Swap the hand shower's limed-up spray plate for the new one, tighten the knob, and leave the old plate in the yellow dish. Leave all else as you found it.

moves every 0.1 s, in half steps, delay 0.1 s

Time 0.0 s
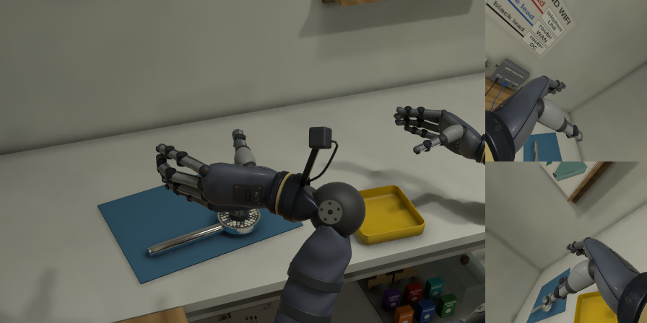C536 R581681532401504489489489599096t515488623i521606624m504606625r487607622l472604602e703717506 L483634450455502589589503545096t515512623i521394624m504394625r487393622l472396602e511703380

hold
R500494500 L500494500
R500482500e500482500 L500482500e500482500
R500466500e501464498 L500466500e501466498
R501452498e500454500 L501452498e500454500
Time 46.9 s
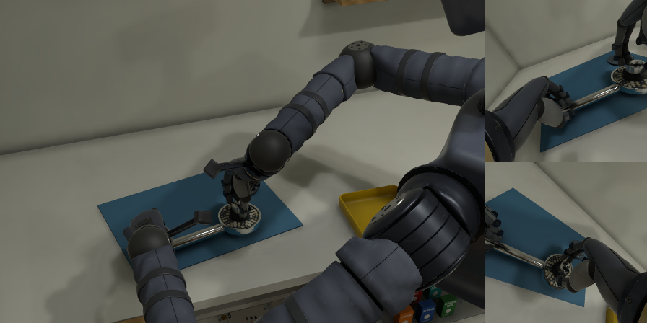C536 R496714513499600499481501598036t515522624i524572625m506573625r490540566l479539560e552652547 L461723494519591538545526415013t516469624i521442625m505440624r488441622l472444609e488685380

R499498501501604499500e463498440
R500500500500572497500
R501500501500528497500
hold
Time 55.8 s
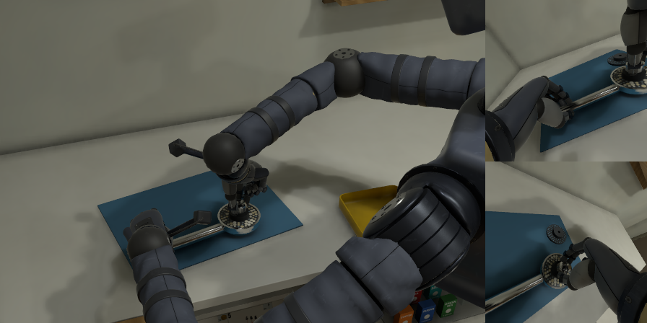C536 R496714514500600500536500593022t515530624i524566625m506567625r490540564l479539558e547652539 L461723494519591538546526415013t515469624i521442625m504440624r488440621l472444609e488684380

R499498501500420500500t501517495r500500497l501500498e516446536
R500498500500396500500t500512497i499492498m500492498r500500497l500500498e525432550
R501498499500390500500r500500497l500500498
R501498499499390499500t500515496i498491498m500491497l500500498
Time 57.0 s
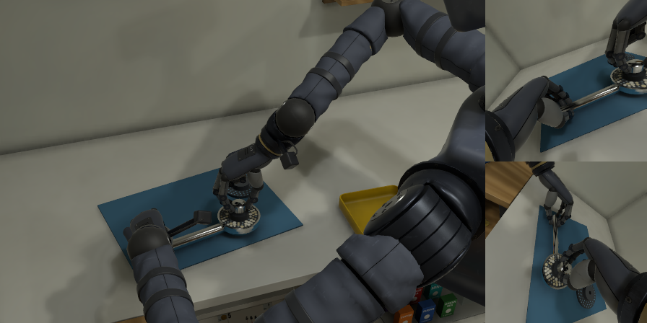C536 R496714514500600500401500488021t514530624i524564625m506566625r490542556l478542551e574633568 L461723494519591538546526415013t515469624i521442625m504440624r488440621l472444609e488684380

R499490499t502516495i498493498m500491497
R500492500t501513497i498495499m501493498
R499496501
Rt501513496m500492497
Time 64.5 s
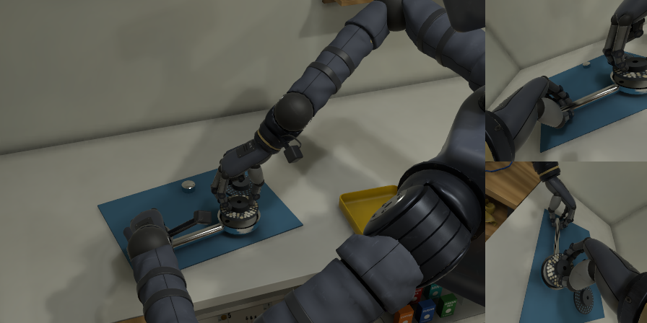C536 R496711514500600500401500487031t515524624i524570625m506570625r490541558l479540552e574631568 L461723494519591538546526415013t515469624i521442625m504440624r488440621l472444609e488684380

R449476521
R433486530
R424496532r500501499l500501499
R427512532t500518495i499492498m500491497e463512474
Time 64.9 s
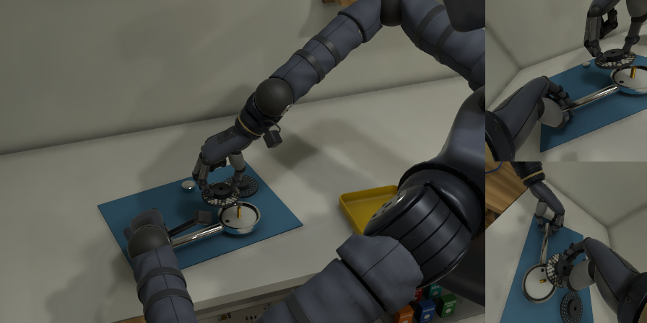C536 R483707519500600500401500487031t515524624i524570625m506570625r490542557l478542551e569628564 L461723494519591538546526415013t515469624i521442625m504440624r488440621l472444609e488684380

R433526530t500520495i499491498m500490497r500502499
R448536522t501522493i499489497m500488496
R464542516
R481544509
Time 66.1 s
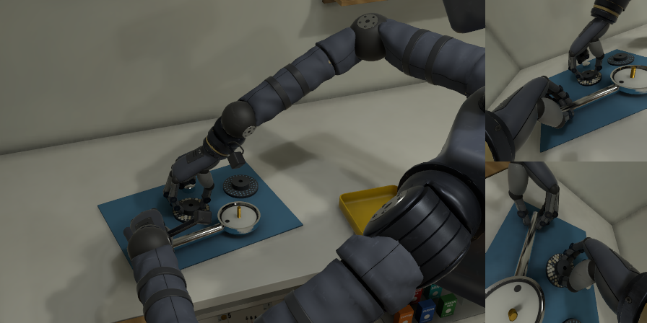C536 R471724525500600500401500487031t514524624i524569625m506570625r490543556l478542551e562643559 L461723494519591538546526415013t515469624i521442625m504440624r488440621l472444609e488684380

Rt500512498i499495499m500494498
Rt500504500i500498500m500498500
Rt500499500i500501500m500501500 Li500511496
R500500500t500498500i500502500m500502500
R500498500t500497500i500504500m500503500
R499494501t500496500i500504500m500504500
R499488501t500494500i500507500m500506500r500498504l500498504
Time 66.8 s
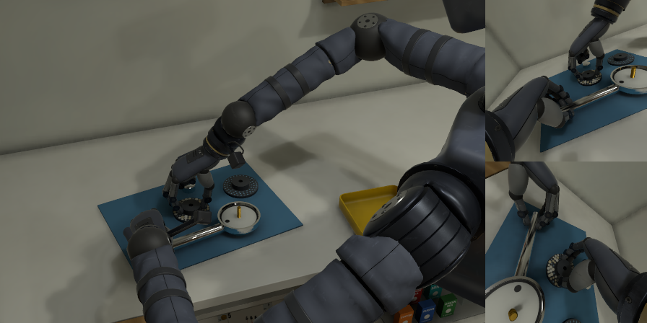C536 R471723525500600500401500487037t514521624i524573626m506573626r490543556l478542551e562643559 L461723494519591538546526415012t515469624i522442625m504440624r488440621l472444609e488684380

R500482500r500499503l500499503
R500474500t501497500i499504500r500498506l501498505
R501468501i499501500r500499504l501499502
R513456512r500500504l500500502
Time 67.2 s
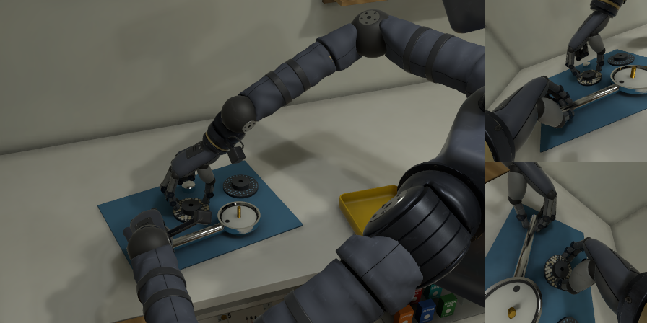C536 R471720525500600500401500487048t514516624i524578625m506579626r490541560l478540554e562641559 L461723494519591538546526415012t515469624i522442625m504440624r488440621l472444609e488684380

R530450524r500500502l500500502
R547458538r500500502e549464537
R561476548r500500502e557470540
R567494555r500500502l500500502
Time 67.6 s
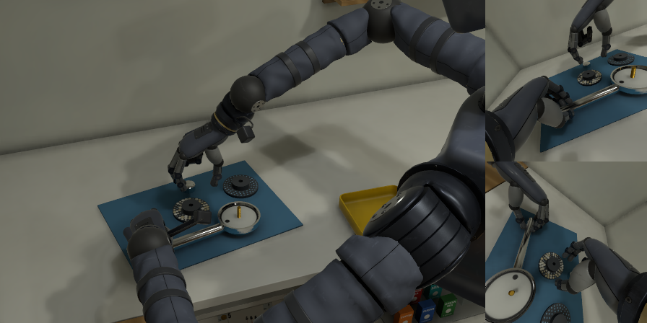C536 R477710529499600500401499487049t515515624i524579625m506579626r490541564l478540557e569635565 L461723494519591538546526415012t515469624i522442625m504440624r488440621l472444609e488684380

R566506554
R561510548r500499501l501500501
R553508541
R539506532l501499501
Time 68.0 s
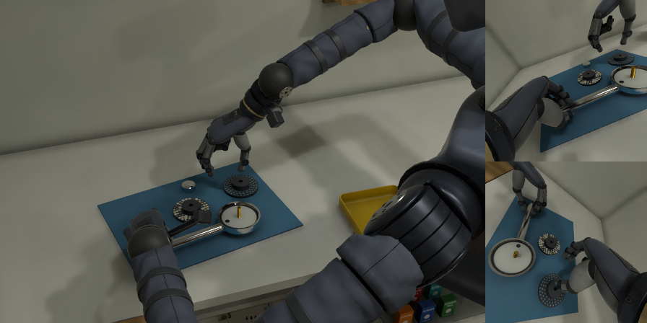C536 R492710541499600500401499487049t515515624i524579625m506579626r490540566l479540559e586633575 L461723494519591538546526415012t515469624i522442625m504440624r488440621l472444609e488683380

R527504521
R513504512
R504502504e503492500
hold
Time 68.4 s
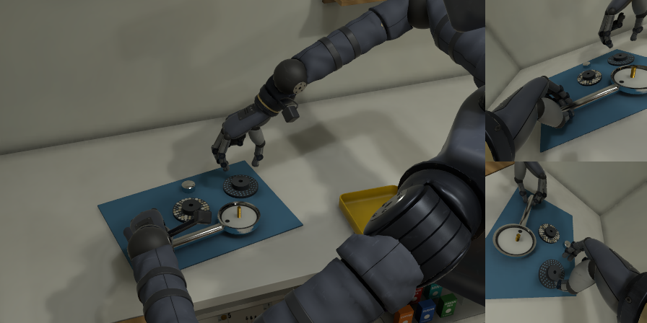C536 R497711546500600500401500487049t515515624i524579625m506579626r490540566l479539560e590633576 L461723494519591538546526415012t515469624i522442625m504440624r488440621l472444609e488683380

hold
R500524500
R501548499
R501554499
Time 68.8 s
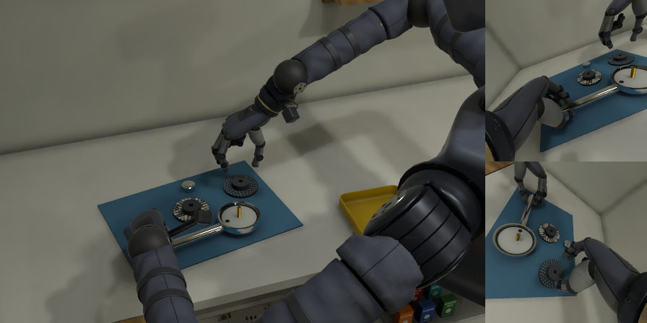C536 R497714545500600500401500487049t515515624i524579625m506579626r490540566l479539560e589636576 L461723494519591538546526415012t515469624i522442625m504440624r488440621l472444609e488684380

R500544500
R499532501
R500520500
R500508500
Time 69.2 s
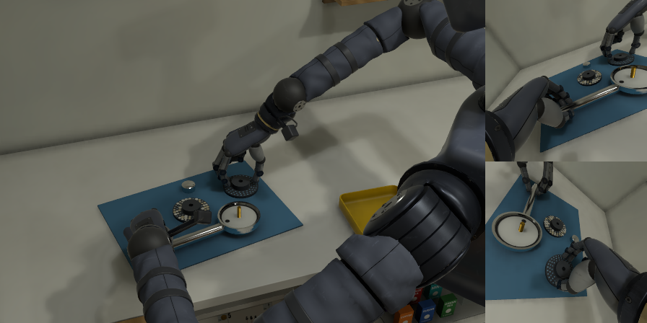C536 R497723545500600500401500487049t515515624i524579625m506579626r490540566l479539560e588640576 L461723494519591538546526415012t515469624i522442625m504440624r488440621l472444609e488684380

hold
hold
Rt500508500i500492500m500491500
Rt500512500i500488500m500488500
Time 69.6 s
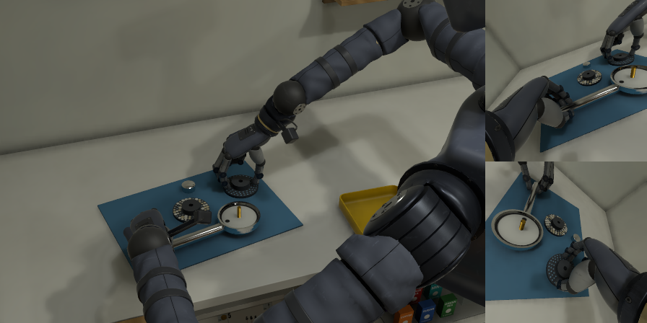C536 R497723545500600500401500487048t515515624i524578626m506578626r490540566l479539560e588640576 L461723494519591538546526415012t515469624i522442625m504440624r488440621l472444609e488684380

Rt500503500i500499500m500499500
Rt500509498i500497499m500497498r500500498l500501498
Rt501517496i499494498m500493497r500500497l500500497
Rt502522494i499490497m500489496r500500497l501500497
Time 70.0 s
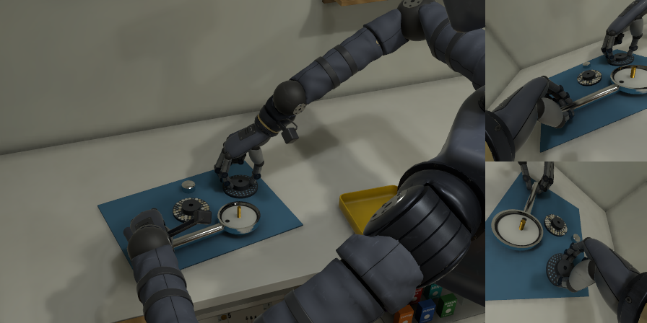C536 R497723545500600500401500487034t515523624i524571625m506573625r490540565l479539559e588640576 L461723494519591538546526415012t515469624i522442625m504440624r488440621l472444609e488684380

Rt502519495i499491498r500500497l501500497
Rt502521495i499489498m500488497r500500497
R499496501t501521494m500488497r500500497l500500498
R500488500r500500497l500500498
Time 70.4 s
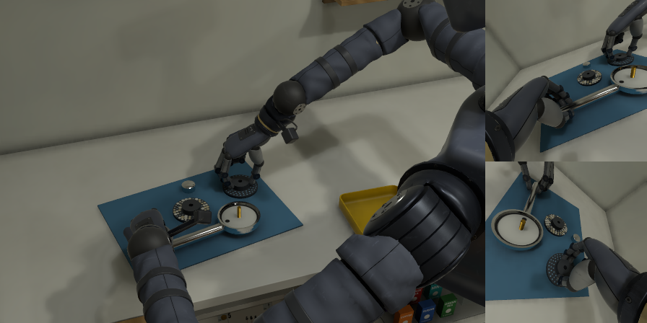C536 R497723545500600500401500487032t515524624i524570625m506572625r490540561l479539555e588640576 L461723494519591538546526415012t515469624i522442625m504440624r488440621l472444609e488684380

R500478500l500501498
R500470500r500501497l500501498e503476500
R500460500
R499452496
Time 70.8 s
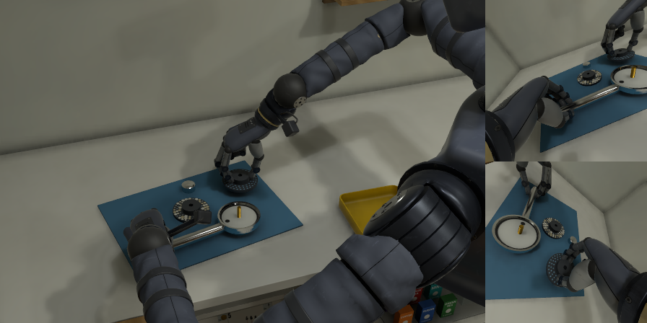C536 R497718545500600500401500487032t515524624i524570625m506572625r490540558l479540553e589637576 L461723494519591538546526415012t515469624i522442625m504440624r488440621l472444609e488684380

R499450472t502521494r500501499l500501499
R498456440
R497474415
R496492405r499501499l500501499e455496479
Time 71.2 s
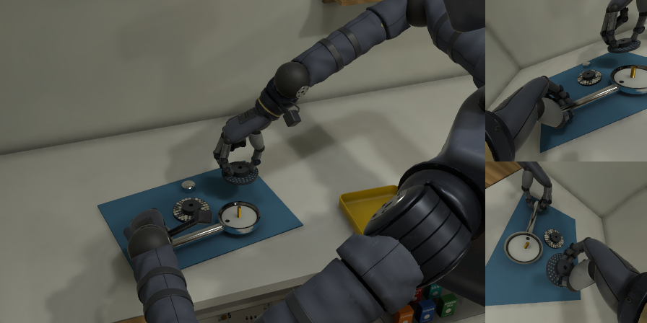C536 R497708534500600500401500487032t515524624i524570625m506572625r490541557l478541551e587632575 L461723494519591538546526415012t515469624i522442625m504440624r488440621l472444609e488684380

R499504408e455504479
R498504419e456504477
R498504438e464508481
R498504456
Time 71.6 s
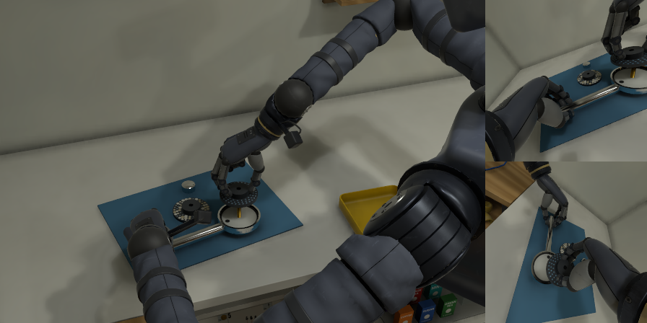C536 R496709518500600500401500487032t515524624i524570625m506572625r490542556l478542551e579632571 L461723494519591538546526415012t515469624i522442625m504440624r488440621l472444609e488684380

R499502477 Lt502471488i499512495m500513493r500502500
R499500493
hold
Li499511496r500503499
R500502500
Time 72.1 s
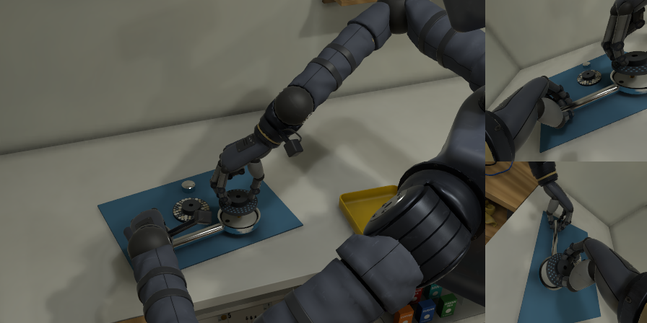C536 R496709514500600500401500487032t515524624i524570625m506572625r490542556l478542551e576633569 L461723494519591538545526415012t515469624i522442625m503440624r487440622l472444609e488684380

R503504500
R503506500
R500508500
R500508500
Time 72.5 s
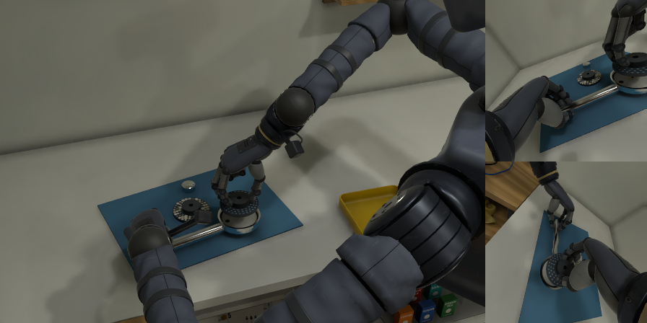C536 R497710514500600500401500487032t515524624i524570625m506572625r490542556l478542551e576634570 L461723494519591538545526415012t515469624i522442625m503440624r487440621l472444609e488684380

R500506500
R500506500
R499506501
R500506500
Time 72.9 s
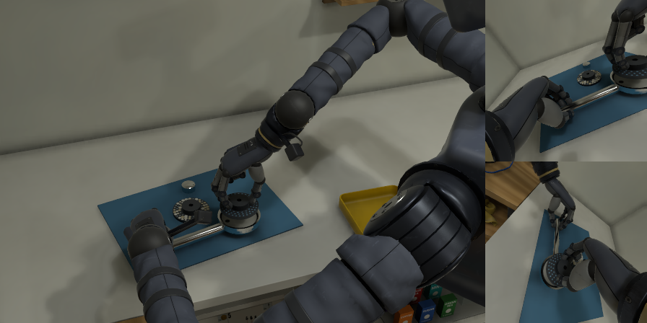C536 R497712514500600500401500487032t515524624i524570625m506572625r490542556l478542551e576635570 L461723494519591538545526415012t515469624i522442625m503440624r487440621l472444609e488684380

R500504500
hold
hold
R500510500
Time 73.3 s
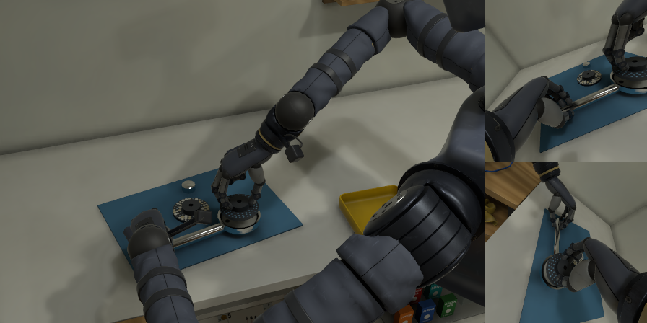C536 R497712514500600500401500487032t515524624i524570625m506572625r490542556l478542551e576636570 L461723494519591538545526415012t515469624i522442625m503440624r487440621l472444609e488684380

R500520500
R499524501
R499522501
R500518500
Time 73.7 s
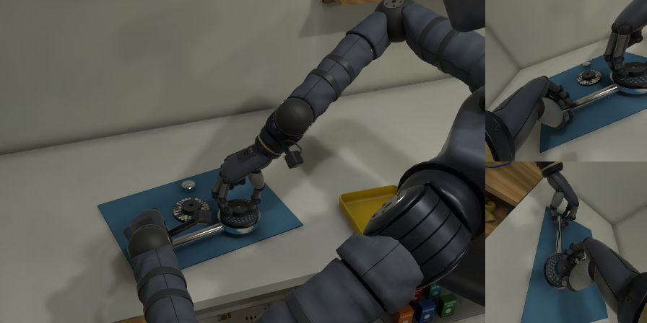C536 R497716514500600500401500487032t515524624i524570625m506572625r490542556l478542551e576638570 L461723494519591538545526415012t515469624i522442625m503440624r487440621l472444609e488684380

R500512500
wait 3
Rt501511498i499495499m500494499
Rt499500500i500499500m500499500
Rt500499500i500501500m500501500
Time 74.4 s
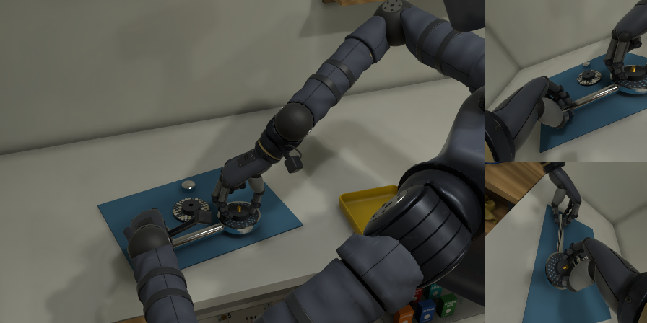C536 R497718514500600500401500487032t515524624i524570625m506572626r490542556l478542551e575640569 L461723494519591538545526415012t515469624i522442625m503440624r487440621l472444609e488684380

R499500501t500498500i500503500m500503500
R499498501t500497500i500504500m500504500
R500494500t500493500i500507500m500507500r500499502l500499501
R500488500m500504500r501497503l501497503
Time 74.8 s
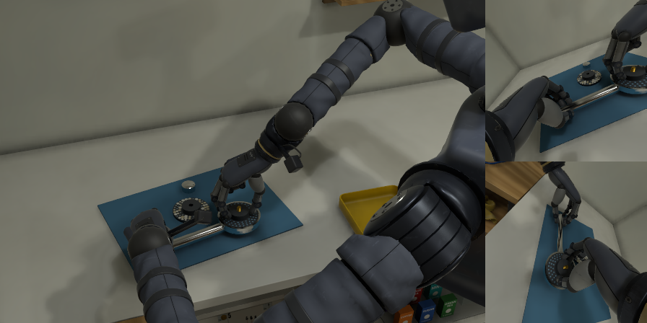C536 R497718514500600500401500487040t515520624i524574625m506576626r490542556l478542551e575640569 L461723494519591538545526415012t515469624i522442625m503440624r487440621l472444609e488684380

R500480500r500499506l500499504e497478497
R499472501r500500504l500499503e497474497
R496468504r500500503l501499505 Le501502501
R477470523r500500502
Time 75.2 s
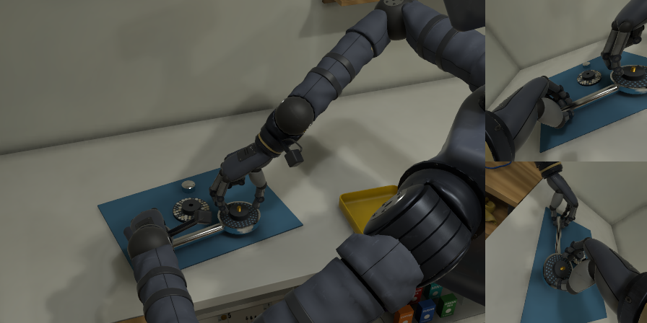C536 R497714514500600500401500487049t515515624i524579625m506579626r490540561l478540555e575636569 L461723494519591538545526415012t515469624i522442625m503440624r487440621l472444609e488683380

R456476544r500500502l501500504 Lt501471488r501504499
R440486561r500500502l500500502
R435498568r500500502e485492489
R433504570r500500502
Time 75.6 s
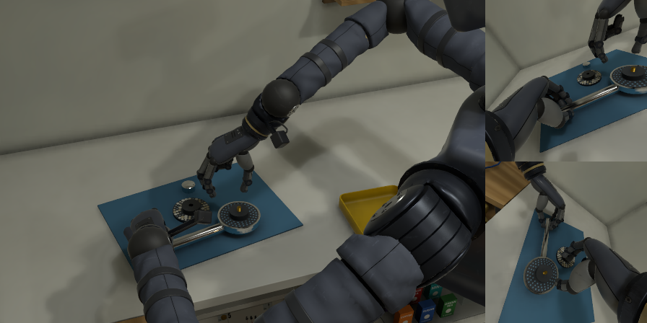C536 R487709524500600500401500487049t515515624i524579625m506579626r490540564l479539559e574633568 L461723494519591538545526415012t515469624i522442625m503440624r488440622l472444609e488684380

R433506570
R439508564
R448506556
R461504543
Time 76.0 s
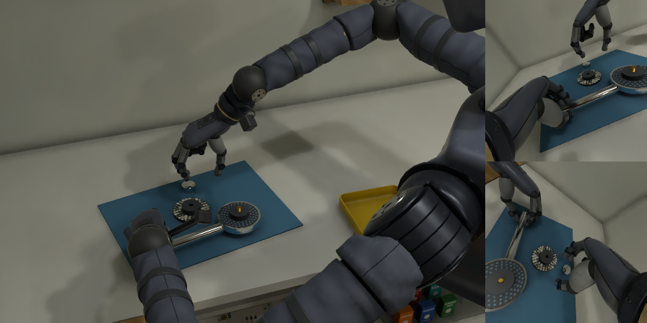C536 R474710538500600500401500487049t515515624i524579625m506579626r490540566l479539560e569638565 L461723494519591538545526415012t515469624i522442625m503440624r488440622l472444609e488684380

R473504530
R485502516
hold
hold
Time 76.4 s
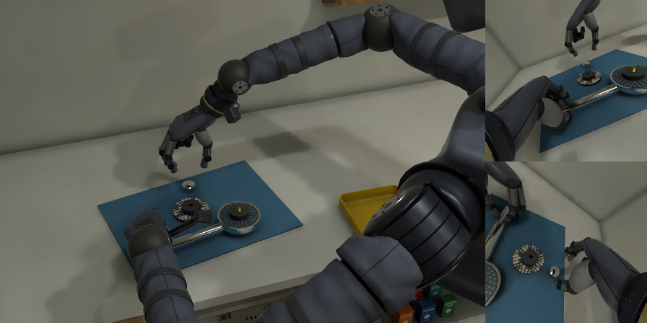C536 R469711543500600500401500487049t515515624i524579625m506579626r490540566l479539560e567641564 L461723494519591538545526415012t515469624i522442625m503440624r488440622l472444609e488684380

hold
R499514501t500505500i500495500m500495500
R499530501e493512495
R499540501t500501500i500499500m500499500e492516494
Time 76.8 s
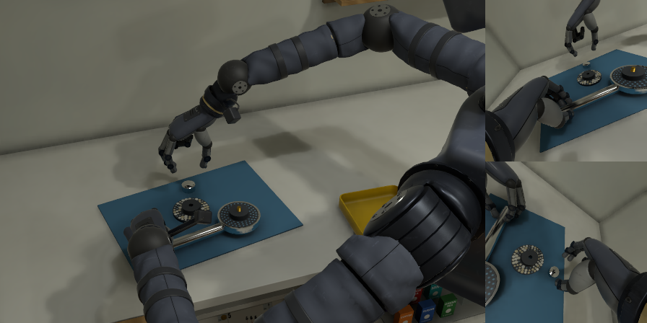C536 R469712543500600500401500487044t515517624i524576625m506576626r490540566l479539560e567642563 L461723494519591538545526415012t515469624i522442625m503440624r488440622l472444609e488684380

R499540501t500507499i499497500m500497499r500500499l500500499
R500542500t500502500i500498500m500498500r500501500l501500500
R500538500t500507499i500496499m500495499r500500499l500500499
R500532500t500498500i501500500m501500500r500500501l500500501
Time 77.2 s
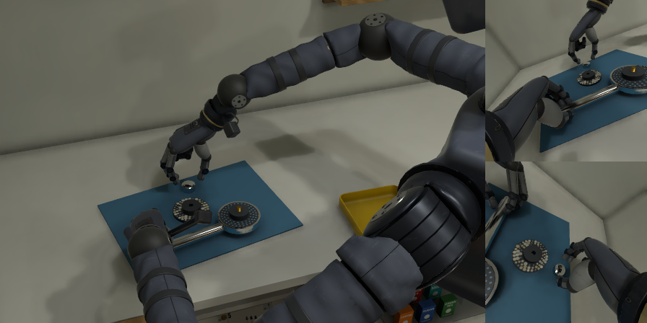C536 R468720544500600500401500487036t515522624i523573625m506574625r490540565l479539559e566645562 L461723494519591538545526415012t515469624i522442625m503440624r488440622l472444609e488684380

R499520501i500501500m500501500
hold
R500502500
Rl500500499
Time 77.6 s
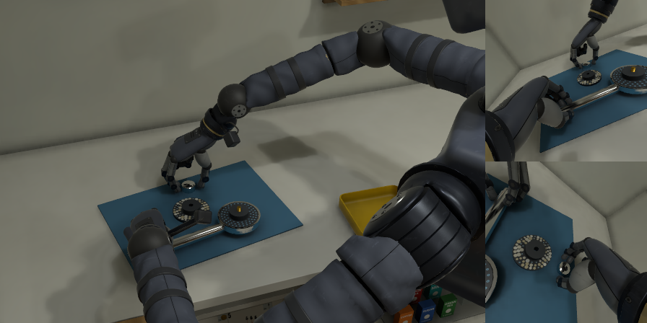C536 R468725544500600500401500487038t515520624i524573625m506573625r490540566l479539560e566648562 L461723494519591538545526415012t515469624i522442625m503440624r488440622l472444609e488684380

hold
Rt500503500i500497500m500496500
Rt500511500i500489500m500489500
Rt500505500i500498500m500498500r500500499
Rt500501500i500499500m500498500r500500499
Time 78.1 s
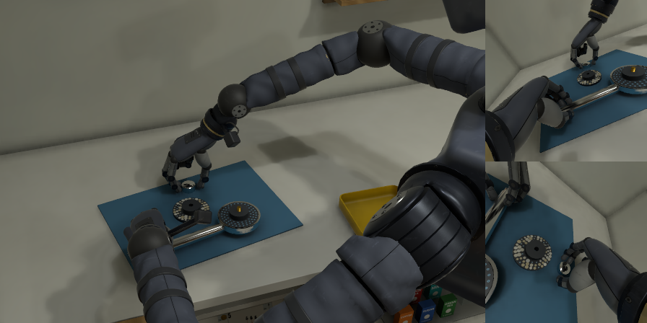C536 R468725544500600500401500487026t515526624i524567625m506567625r490540566l478539559e566648562 L461723494519591538545526415012t515469624i522442625m503440624r488440622l472444609e488684380

Rt500500499i500499500m500498500
Rt501509498i499493499m500493498r500500499l501500499
Rt501517496i499490498m500491497r500500497l501500497
Rt501518496m500491497
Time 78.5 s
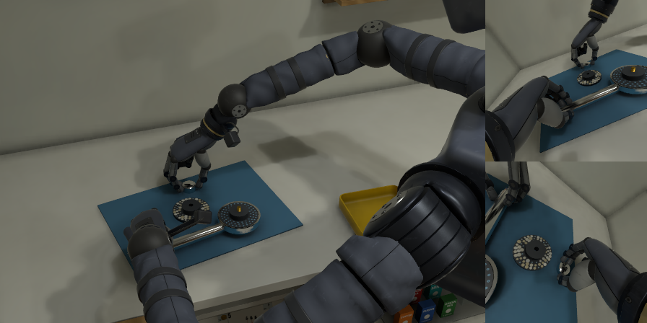C536 R468725544500600500401500487024t515527624i524565625m506566625r490540565l479539559e566648562 L461723494519591538545526415012t515469624i522442625m503440624r488440622l472444609e488684380

Ri499492498m500491497r500500497l501500497
R499496499t501513496i499494498m500492497r500500497
R499490499l501501498
R500482500r500500497l500500498
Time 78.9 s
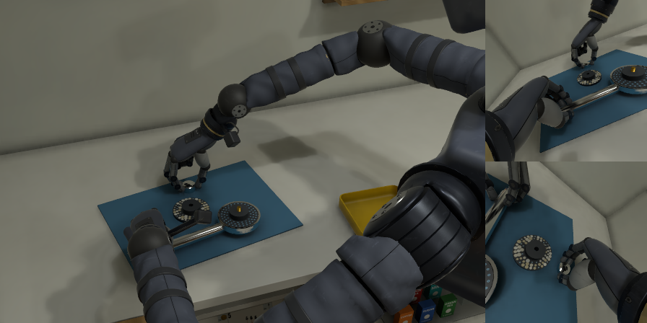C536 R468724543500600500401500487022t515528624i524564625m506566625r490540561l479539555e566648562 L461723494519591538545526415012t515469624i522442625m503440624r488440622l472444609e488684380

R501474501t501513497l500500498
R499462501r500501497l500500498
R502454496e505468506
R518452481e512454511 Le500498503
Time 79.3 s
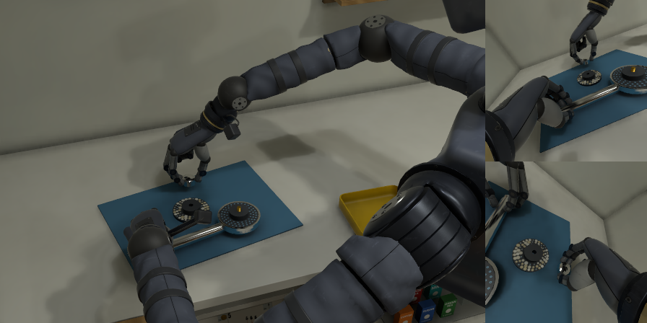C536 R468719543500600500401500487022t515527624i524564625m506565625r491540558l479539553e566645563 L461723494519591538545526415012t515469624i522442625m503440624r488440622l472444609e488684380

R538454461i499495499m500493498r499501499l500501499 Li498512496m502513494r500505498
R554470444t501515496i499494499
R562486434t501517495i499493498m499492497r500501499
R565500429t501519494i499491497m499490496r500501499l500501499
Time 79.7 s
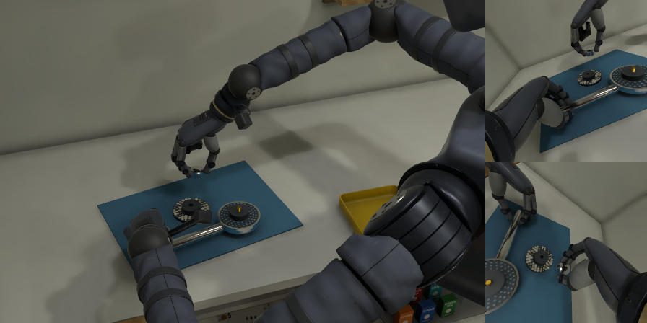C536 R476710536499600500401499487022t515528624i524565625m507566625r490541557l479540552e571635566 L461723494519591538545526415012t515469624i520442625m504440624r487440621l472444609e488684380

R565506429t501520494e515482508
R562508434r500501499l500501500
R553506442i498492498
R541504456
